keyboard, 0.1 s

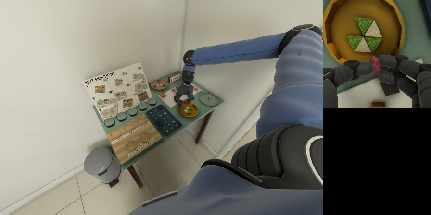R 166 699 682, 0 100 -1, -99 0 -10, 7, tips 0 -17 159, 15 12 161, -15 12 160. Base. Camera 1540, 0 74 67, 100 0 0

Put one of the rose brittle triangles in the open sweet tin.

> f4 x7
